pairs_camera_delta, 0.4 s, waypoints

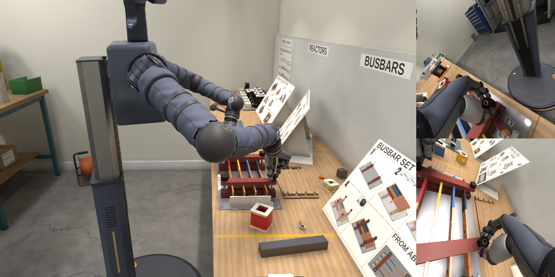R 237 135 1107, 0 94 35, 57 -29 76, 20, tips 13 29 124, 24 64 125, 6 64 125, -10 42 56, -22 41 51. L 60 58 1315, 1 94 35, 48 -32 82, 20, tips 17 -30 124, 24 -64 125, 6 -65 125, -10 -42 57, -22 -41 51. Base. Camera 1464, -1 -93 -36

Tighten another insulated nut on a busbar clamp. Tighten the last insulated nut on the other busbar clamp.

R: position x=-2 y=+0 z=+1 rotation rx=+0.1 ry=+40.8 rz=+14.9 grip=-15 thumb thumb_x=+5 thumb_y=+17 thumb_z=-5 index index_x=-1 index_y=-8 index_z=-3 middle middle_x=+0 middle_y=-7 middle_z=-3 ring ring_x=+0 ring_y=+0 ring_z=+0 little little_x=+0 little_y=+0 little_z=+0 | L: position x=+1 y=+0 z=-1 rotation rx=+0.6 ry=+46.9 rz=+17.6 grip=-15 thumb thumb_x=-3 thumb_y=-17 thumb_z=-5 index index_x=-1 index_y=+7 index_z=-2 middle middle_x=+0 middle_y=+9 middle_z=-3 ring ring_x=+0 ring_y=-1 ring_z=-1 little little_x=+0 little_y=+0 little_z=+0 | base forward=+0 left=+0 turn_left=+0.0
